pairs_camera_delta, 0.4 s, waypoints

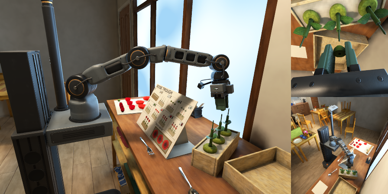R 338 40 744, 15 98 14, 68 -21 70, 24. Base. Camera 500, 0 -96 -28

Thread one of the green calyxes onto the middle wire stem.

position x=+1 y=+5 z=+0 grip=-24 | base forward=+0 left=+0 turn_left=+0.0
